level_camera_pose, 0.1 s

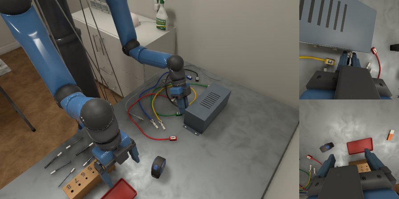R -109 564 261, 14 98 -17, -69 -2 -72, 94. L 128 701 610, 18 86 -48, -65 -26 -72, 17. Base. Camera 1553, -3 71 70, 100 5 0
R473641315514598483431498428094 L532675402518586452435474428017 B500500500

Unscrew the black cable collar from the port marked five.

L532675403518586453435474428032
